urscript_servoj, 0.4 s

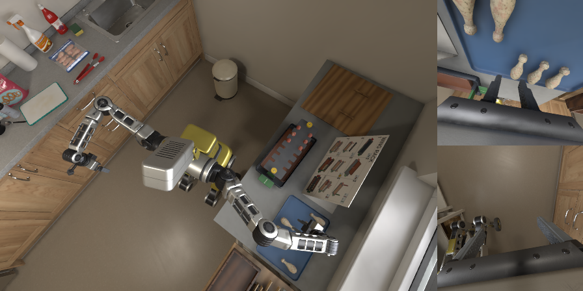R joints 23 114 -16 109 114 -90 11, 308 -458 178, 0 0 -100, 0 -100 0, 110. L joints 125 55 93 62 39 98 -29, 64 640 92, -13 -49 -86, 98 -18 -4, 37. Torso joints 288. Base. Camera 174 359 1281, -24 -23 -94, -48 87 -9
servoj([0.4029, 1.9921, -0.2844, 1.9089, 1.9837, -1.5781, 0.1960]) # right
rq_move(0) # right
servoj([2.1823, 0.9624, 1.6241, 1.0888, 0.6758, 1.7035, -0.5133]) # left
rq_move(170) # left
set_torso([0.288])
set_base([0.000, 0.000, 0.0000])

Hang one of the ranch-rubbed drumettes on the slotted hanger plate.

servoj([2.1477, 0.9937, 1.7241, 0.9933, 0.6604, 1.7336, -0.4918]) # left
